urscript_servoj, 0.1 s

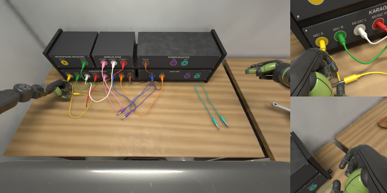R joints 73 99 -84 120 -129 38 -62, 458 -428 265, 55 51 -66, 56 -81 -17, 14, tips 17 26 106, 17 67 108, 6 43 74, -10 40 66, -22 39 59. L joints 46 69 -78 69 137 -23 -31, 494 447 27, 5 -40 -91, -100 -5 -3, 15, tips 17 -26 106, 17 -69 108, 6 -44 75, -10 -40 67, -22 -39 59. Torso joints 446. Base. Head 0 58. Camera 85 2 641, 53 0 -85, 0 -100 0
servoj([1.2802, 1.7256, -1.4717, 2.0940, -2.2474, 0.6561, -1.0808]) # right
rq_move(218) # right
set_thumb([0.017, 0.026, 0.106]) # right
set_index([0.017, 0.067, 0.108]) # right
set_middle([0.006, 0.043, 0.074]) # right
set_ring([-0.010, 0.040, 0.066]) # right
set_little([-0.022, 0.039, 0.059]) # right
servoj([0.8032, 1.2069, -1.3668, 1.2014, 2.3837, -0.3995, -0.5463]) # left
rq_move(214) # left
set_thumb([0.017, -0.026, 0.106]) # left
set_index([0.017, -0.069, 0.108]) # left
set_middle([0.006, -0.044, 0.075]) # left
set_ring([-0.010, -0.040, 0.067]) # left
set_little([-0.022, -0.039, 0.059]) # left
set_torso([0.446])
set_base([0.000, 0.000, 0.0000])
set_head([0.0018, 1.0171])

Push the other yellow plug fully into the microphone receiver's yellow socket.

servoj([1.2794, 1.7194, -1.4713, 2.0857, -2.2431, 0.6558, -1.0853]) # right
rq_move(217) # right
set_thumb([0.017, 0.027, 0.107]) # right
set_middle([0.006, 0.044, 0.074]) # right
set_ring([-0.010, 0.041, 0.066]) # right
set_little([-0.021, 0.039, 0.060]) # right
servoj([0.8126, 1.1434, -1.3930, 1.1702, 2.3428, -0.4166, -0.5322]) # left
rq_move(216) # left
set_thumb([0.017, -0.027, 0.106]) # left
set_index([0.017, -0.068, 0.107]) # left
set_middle([0.006, -0.044, 0.074]) # left
set_little([-0.021, -0.039, 0.059]) # left
